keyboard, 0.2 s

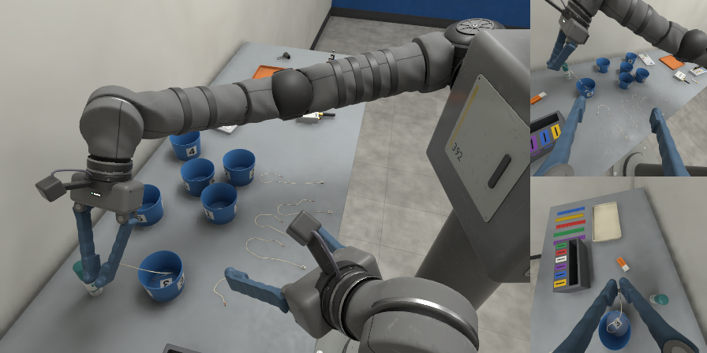R -266 510 293, -18 81 -56, -95 1 31, 4. L 14 435 285, -43 57 70, 83 -6 56, 124. Camera 678, 0 70 71, 100 0 0

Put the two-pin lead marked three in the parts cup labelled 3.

R> a3 f30 w13 i1 x4
